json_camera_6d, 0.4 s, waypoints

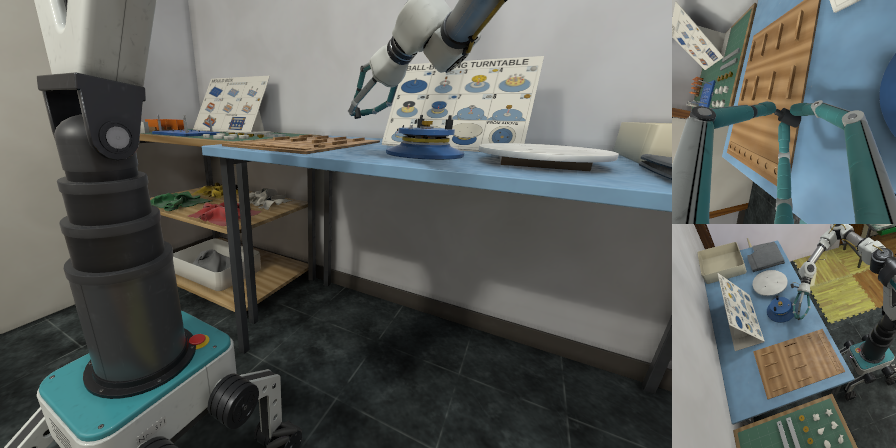R 58 -305 840, -35 23 91, 24 96 -16, 20, tips 0 -18 199, 12 9 200, -14 8 201. Base. Camera 879, 2 -94 -33
{"arm": {"position": [0.058, -0.305, 0.840], "rotation": [0.905, -0.159, 0.395, 0.237, 0.959, -0.156], "gripper": 0.020, "thumb": [0.000, -0.018, 0.199], "index": [0.012, 0.009, 0.200], "middle": [-0.014, 0.008, 0.201]}, "base": [0.000, 0.000, 0.000]}

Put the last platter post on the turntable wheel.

{"arm": {"position": [0.086, -0.303, 0.826], "rotation": [0.963, -0.119, 0.242, 0.148, 0.984, -0.104], "gripper": 0.005, "thumb": [0.000, -0.017, 0.198], "index": [0.000, 0.006, 0.197], "middle": [-0.002, 0.006, 0.197]}, "base": [0.000, 0.000, 0.000]}
